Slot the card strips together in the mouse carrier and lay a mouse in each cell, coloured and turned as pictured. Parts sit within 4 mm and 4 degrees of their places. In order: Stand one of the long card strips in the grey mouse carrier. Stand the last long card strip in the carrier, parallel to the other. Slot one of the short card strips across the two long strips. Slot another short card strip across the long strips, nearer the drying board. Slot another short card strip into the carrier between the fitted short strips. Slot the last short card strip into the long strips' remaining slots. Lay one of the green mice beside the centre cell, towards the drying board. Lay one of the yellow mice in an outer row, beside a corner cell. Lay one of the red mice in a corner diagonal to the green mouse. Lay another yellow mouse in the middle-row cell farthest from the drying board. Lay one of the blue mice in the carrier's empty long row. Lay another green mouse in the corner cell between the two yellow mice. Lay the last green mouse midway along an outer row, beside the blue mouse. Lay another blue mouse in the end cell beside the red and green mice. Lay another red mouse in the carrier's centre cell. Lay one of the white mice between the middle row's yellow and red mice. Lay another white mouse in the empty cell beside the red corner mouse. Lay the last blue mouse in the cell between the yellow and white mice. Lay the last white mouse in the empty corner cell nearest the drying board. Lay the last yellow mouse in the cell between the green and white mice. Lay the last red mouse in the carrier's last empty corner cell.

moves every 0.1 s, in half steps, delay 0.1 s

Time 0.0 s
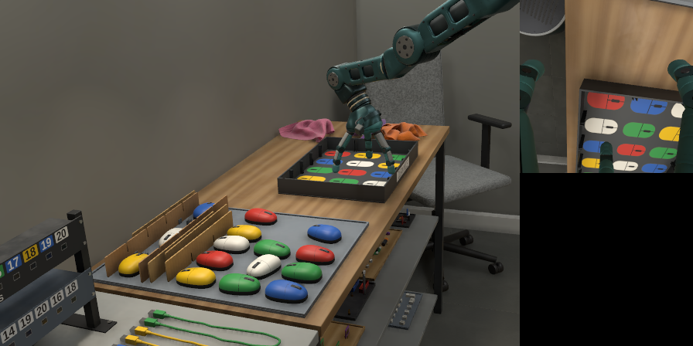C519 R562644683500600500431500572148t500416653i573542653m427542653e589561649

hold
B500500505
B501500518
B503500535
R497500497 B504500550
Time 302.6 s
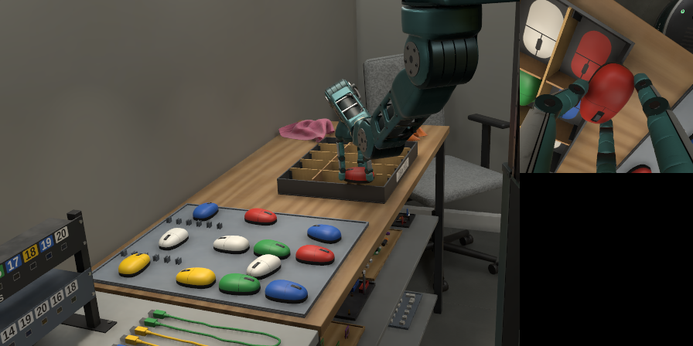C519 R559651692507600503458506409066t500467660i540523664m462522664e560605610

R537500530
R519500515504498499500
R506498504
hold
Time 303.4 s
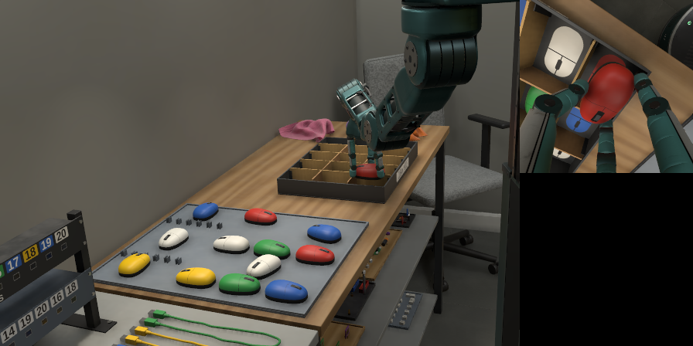C519 R565651698509599505460508409066t500467660i540523664m462522664e564602614

R500538500
R500542500
R500538500
R499532498
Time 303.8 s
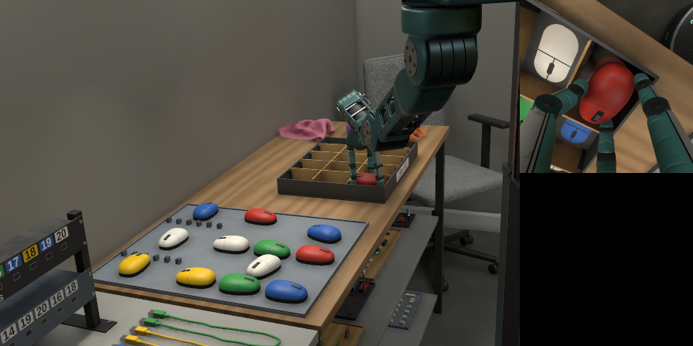C519 R565659698509599505459508409066t500466660i540523664m462522664e564602614

R499524498
R500516500
R500510500
R500504500
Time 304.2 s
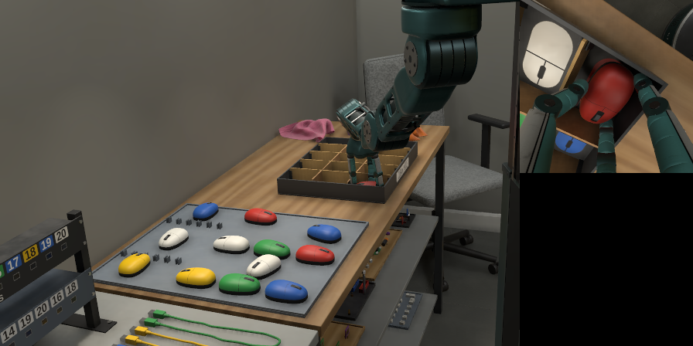C519 R565664698509599505459509409066t500466660i540523664m462522664e564602614

hold
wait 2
Rt500499500m505497500
hold
Rt500499500m502499500
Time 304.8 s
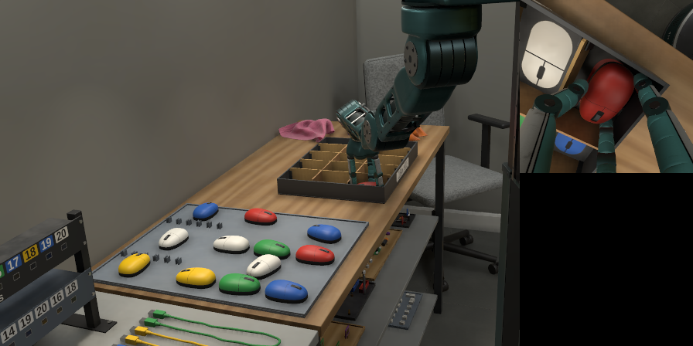C519 R565665697509599505459509409066t500466660i540523664m462522664e564602614

Rt500499500i496497500m499500500
Rt500499500i497497500m498501500
Rt500499500i498497500m497501500
Rt500499500i499498500m497501500
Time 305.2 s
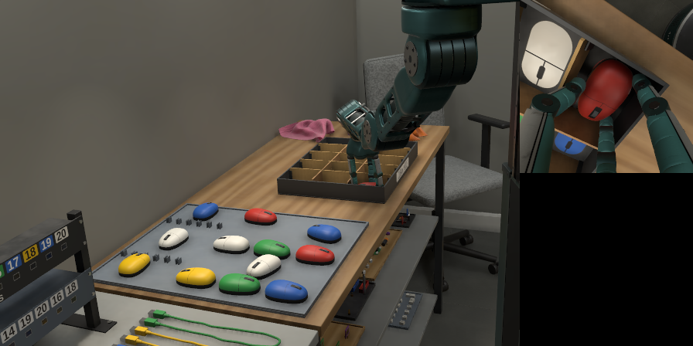C519 R565665697509599505459509409065t500462661i538522664m465520664e564602614

hold
hold
hold
hold
R499498498
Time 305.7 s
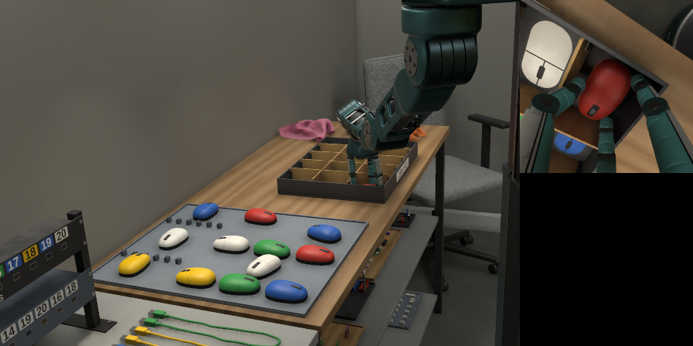C519 R565665697509599505459509409066t500462661i537521664m463521664e564602614

hold
R499496498
R499492498t500499500
R499488498
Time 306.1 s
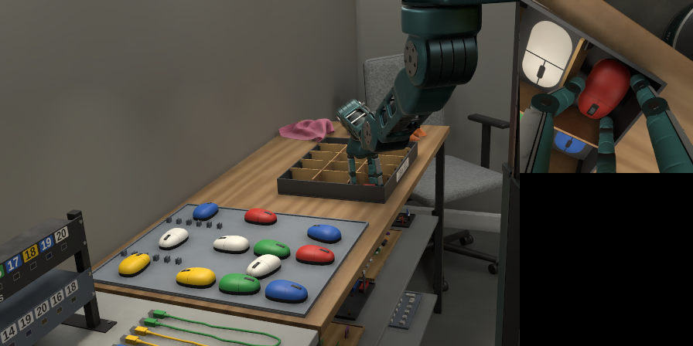C519 R565664697509599505459509409066t500462661i537521664m463522664e564602613

R499484498
R500478500
R500470500t500499500
R500462500
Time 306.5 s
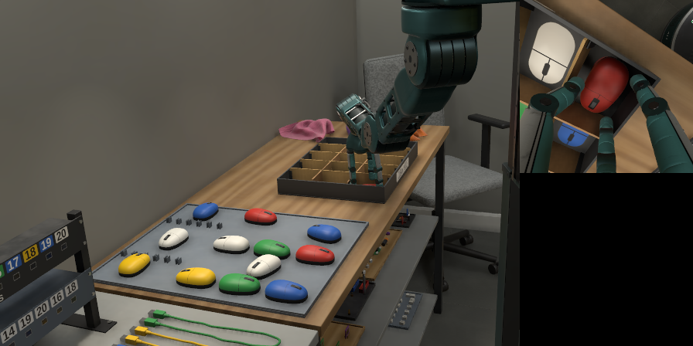C519 R565660697509599505459509409067t500461661i537521664m463522664e564603613

R500464500
R500468500
R500480500
Rt500499500
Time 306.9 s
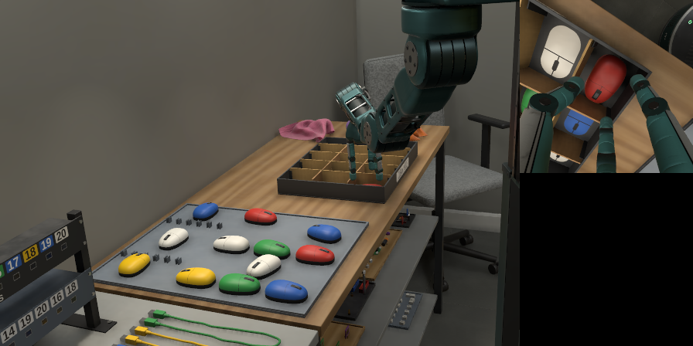C519 R565652697509599506459509409067t500460661i537521664m463522664e564602613

hold
hold
R484498490498502501500t500493497
R469494481496504501500t500493497
R453494471494508502500t500493497
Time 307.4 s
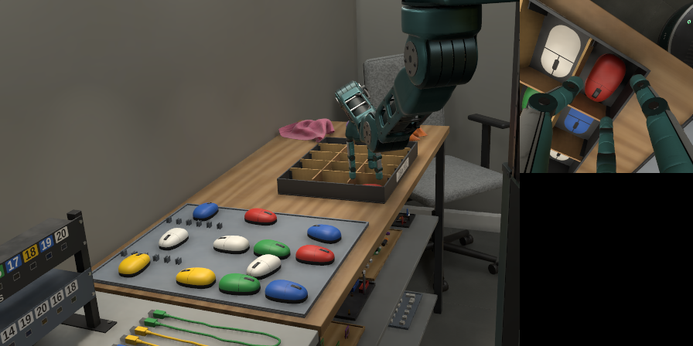C519 R564652696509599505459508409069t500458660i537521664m463522664e563602613

R442496462494510502500t500494496
R430496453494510502500t500498496
R421498446494510502500t500502497
R413498440494510502500t500505497
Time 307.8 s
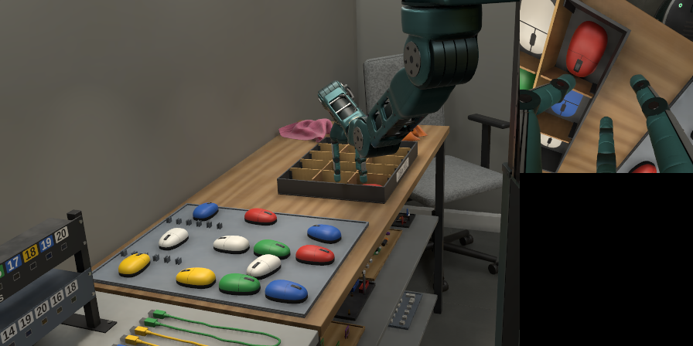C519 R552651688508600501453504412074t500450655i537521664m463522664e557604610

R408500431494510500500
R405498426494508500500
R401500421496508499500t500501500
R399500415496506501500
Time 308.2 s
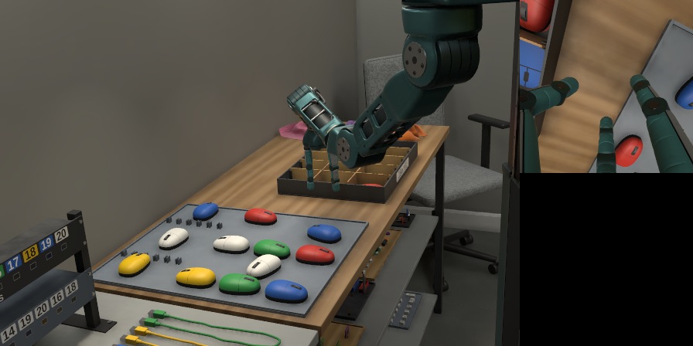C519 R532651674507600496446501416070t500455652i537521664m463522664e547607603

R400500411496504501500
R398500407496504501500
R399500402496502501500
R400500400497498503500
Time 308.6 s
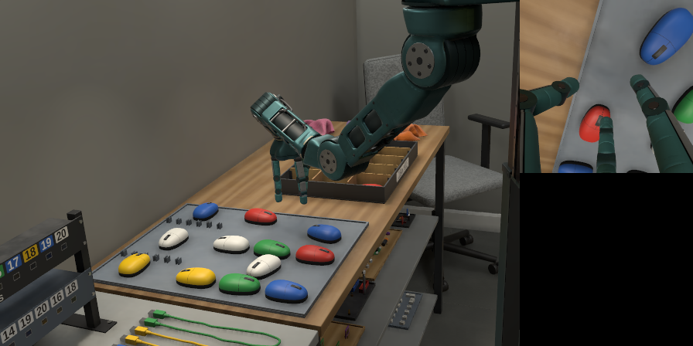C519 R510651654506600494443499418070t500456652i537521664m463522664e536610594

R403500401
R406500398499496503500
R410500397497492503500
R412500398497490505500
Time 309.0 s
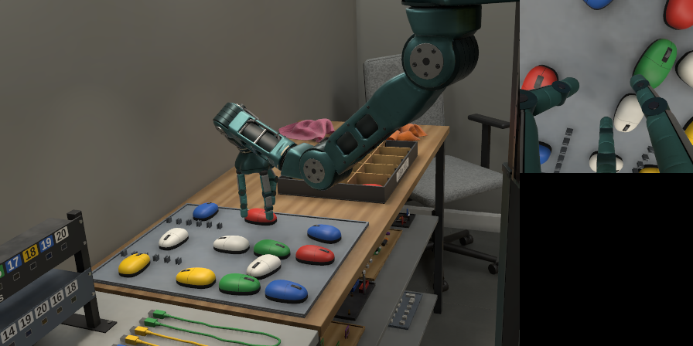C519 R486651629505600494445497416070t500456652i537521664m463522664e524610580

R417500401500492506500
R424502403500492506500
R431504405497490505500
R438504411497492505500
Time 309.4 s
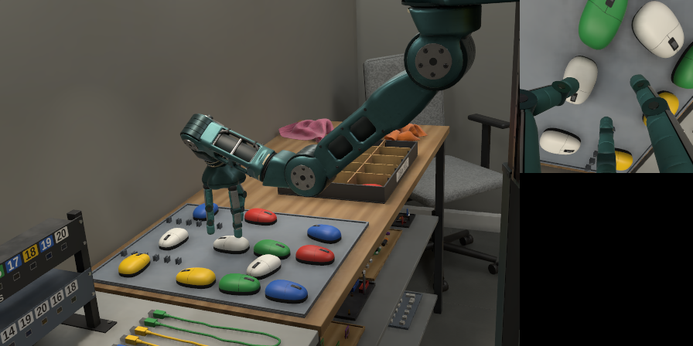C519 R468651608501600494451495413070t500456652i537521664m463522664e516608570

R443506415498494507500
R453508425498496507500
R462510435497498505500
R472512446497500505500
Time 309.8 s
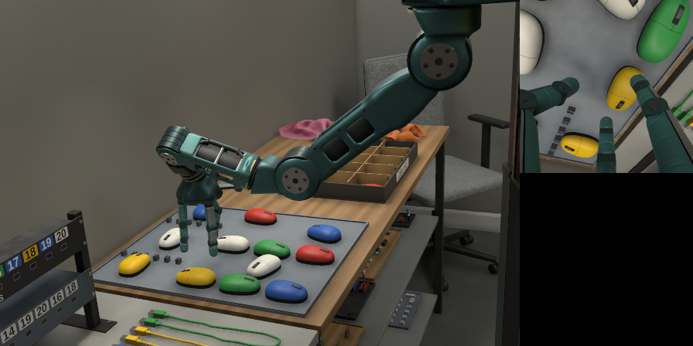C519 R457653592498600493455493411070t500456652i537521664m463522664e513606563

R480518458
R491526478
R496528493498500501500
R500520500
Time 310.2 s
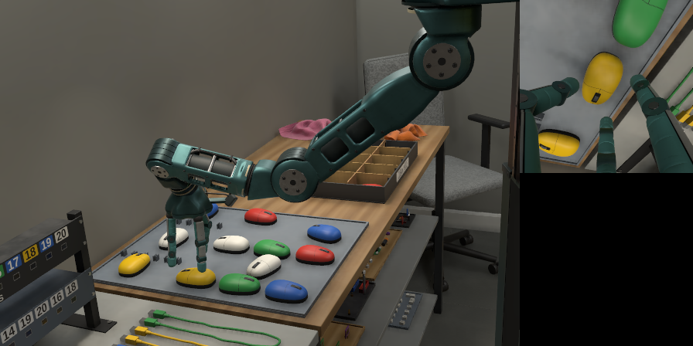C519 R452656583496600492455491411070t500456652i537521664m463522664e511605559

hold
hold
hold
hold
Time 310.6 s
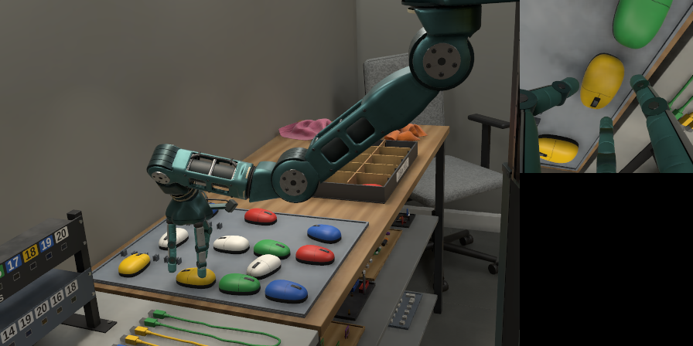C519 R452659583496600491455490411070t500456652i537521664m463522664e511606559

hold
R502508499501492502500
R504518499501486502500
R504526499500488500500
R502530499
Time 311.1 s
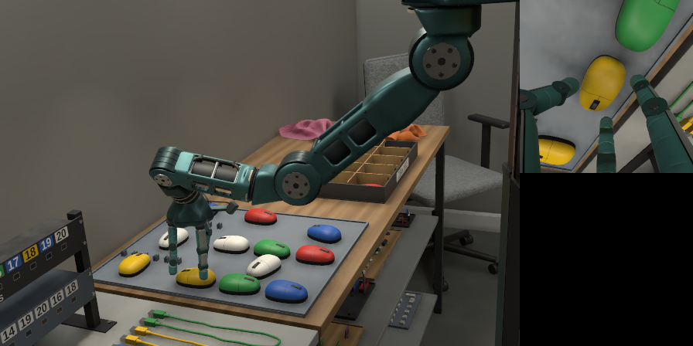C519 R453661583496599491460490409070t500456652i537521664m463522664e513607558

R500528500
R500520500
R500510500
hold
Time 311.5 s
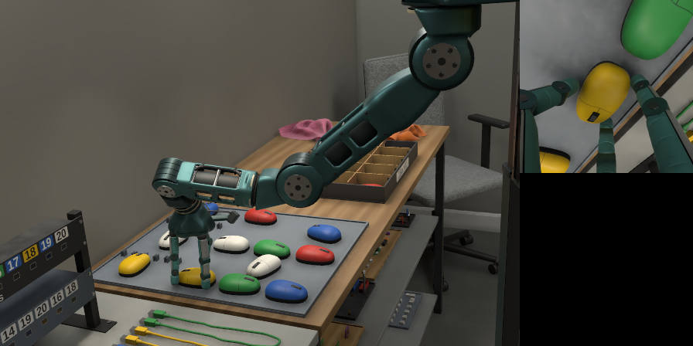C519 R453667582496600491462490408070t500456652i537521664m463522664e513608558

hold
hold
hold
Rt500512501
Rt500507504
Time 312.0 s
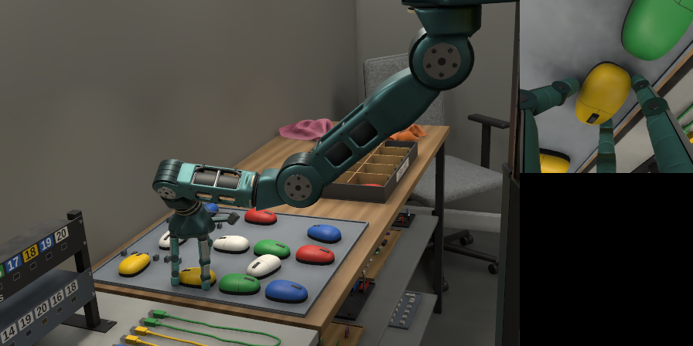C519 R453667582496599491462490408069t500458653i537521664m463522664e513608558

Rt500507504
Rt500508503
Rt500508502
Rt500509502
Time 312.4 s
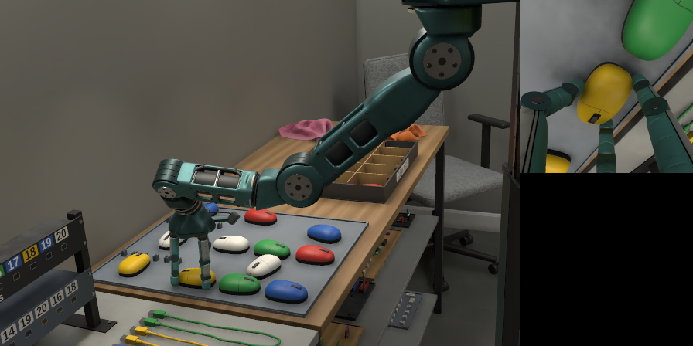C519 R453667583496600491462490408067t500463658i537522664m462522664e513608558

R499502498500500500500t500512500
Ri497499500m502499500
Rt500511499i496498500m504498500
hold
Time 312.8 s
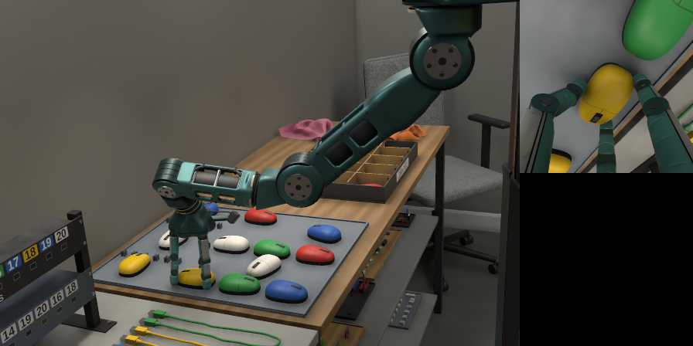C519 R453666583496600492462491408067t500465660i539522664m461523664e513608558

hold
R499498498
R499488498
R500474500
R501462502
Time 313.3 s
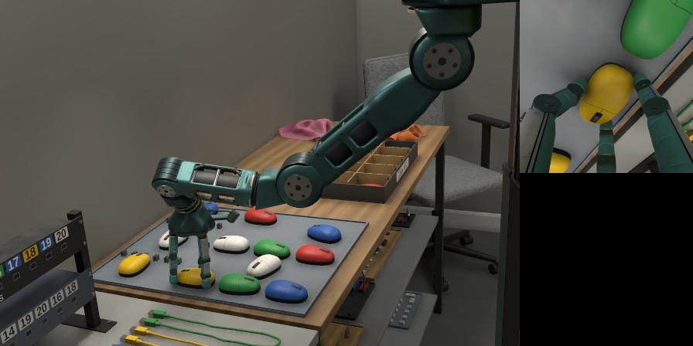C519 R453665582496600491462490408067t500465660i539522664m461523664e513608558

R501458502
R500462500
R500478500
hold
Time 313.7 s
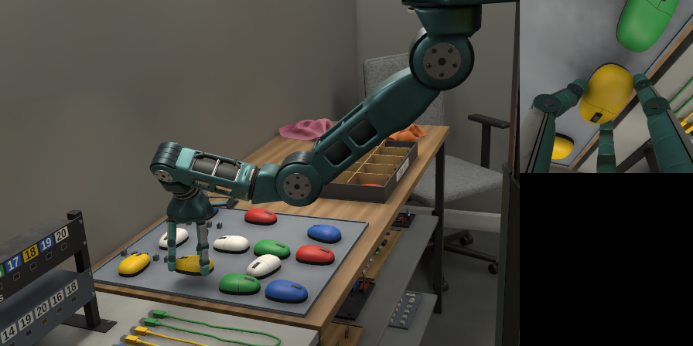C519 R453657583496600491462490408067t500465660i539522664m461523664e512607558

hold
R500488500
R502478499
R502482499
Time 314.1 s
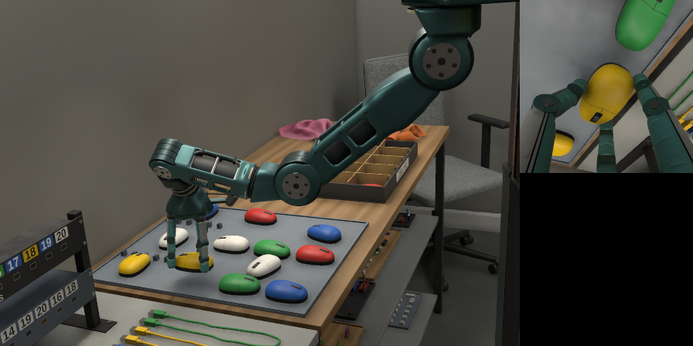C519 R453654583496600491462490408067t500465660i539522664m461523664e512607559

hold
hold
hold
R498498501
R500492500e500492500
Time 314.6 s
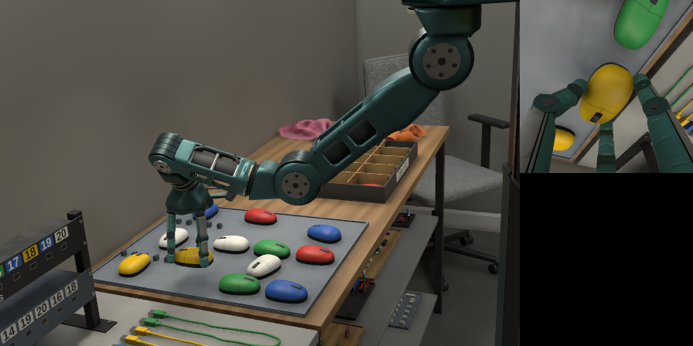C519 R453653583496600491462490408067t500465660i539522664m461523664e512607559

R500488500e500488500
R500492500e500492500
hold
hold
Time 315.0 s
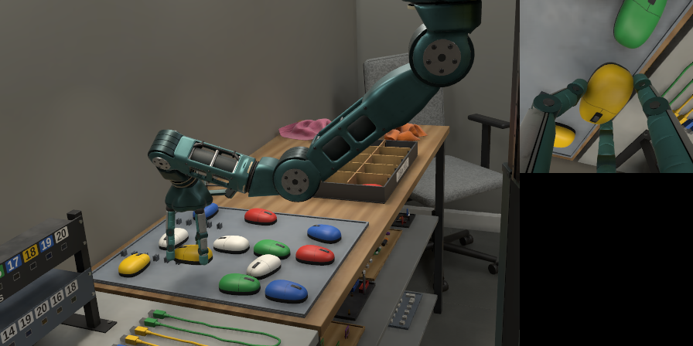C519 R453651583496600491462490408067t500465660i539522664m461523664e512605559

B499500498
B496500492
B492500483
B487500473
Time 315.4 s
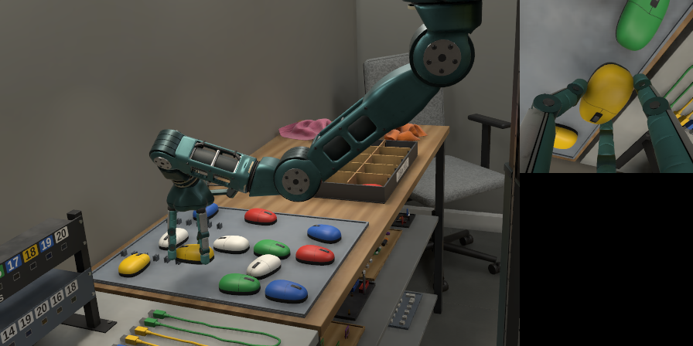C519 R454652585496600491460490409067t500465660i539522664m461523664e513605559

B482501464
B477501455
R503498503 B474501448
R503498501 B471502442
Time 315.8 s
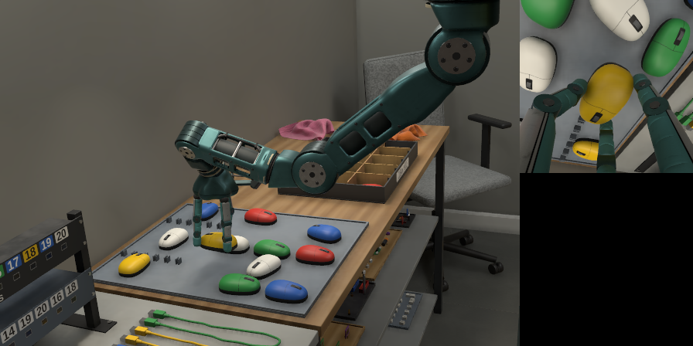C519 R469652600495600492450490414067t500465660i539522664m461523664e522605567

B468502435
R502498499 B465502431
B463503426
R502498499 B461503422
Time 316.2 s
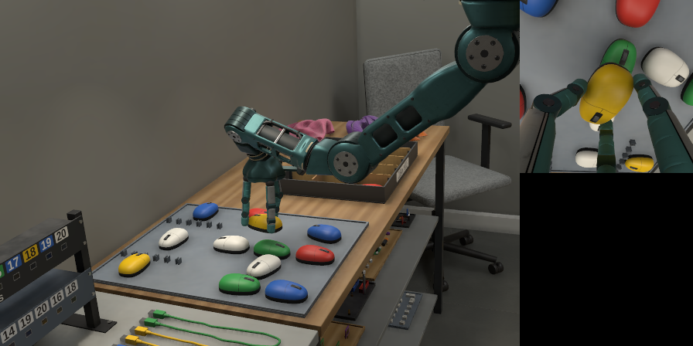C519 R497652622493600493434490426067t500465660i539522664m461523664e541605578

R502498499500502500500 B460503421
B460503421
B460503420
R500500500 B460503422
